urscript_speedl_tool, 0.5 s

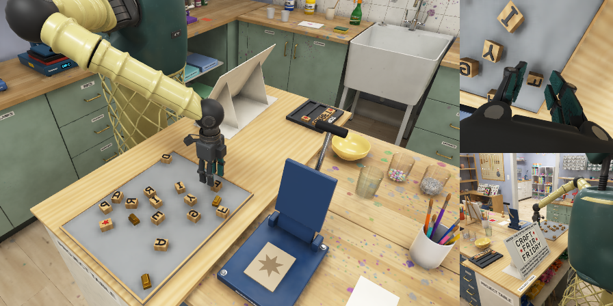R -60 705 781, 0 100 0, 53 0 85, 46. Base. Camera 770, 0 62 79, 100 0 0

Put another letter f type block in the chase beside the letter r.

speedl(in_tool([-0.006, 0.005, 0.032, 0.00, 0.00, 0.00]), a=5)
rq_move(150)
set_base([0.000, 0.000, 0.000])
